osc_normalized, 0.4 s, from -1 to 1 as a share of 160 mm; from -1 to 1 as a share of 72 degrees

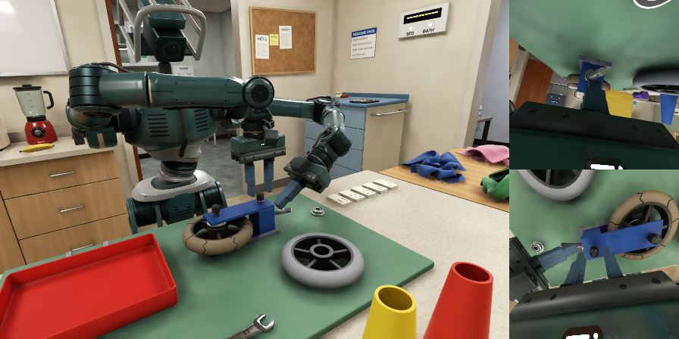R 461 74 121, -1 0 -100, 0 -100 0, 32. L 466 125 74, 0 -82 -58, 100 1 -1, 0. Base. Camera 970 -215 360, -83 46 -31, 49 87 -5

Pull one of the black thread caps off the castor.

[0.002, 0.002, -0.072, 0.000, 0.000, 0.000, 0.41, 0.000, -0.002, -0.042, 0.000, 0.000, 0.000, 0.99, 0.000, 0.000, 0.000]
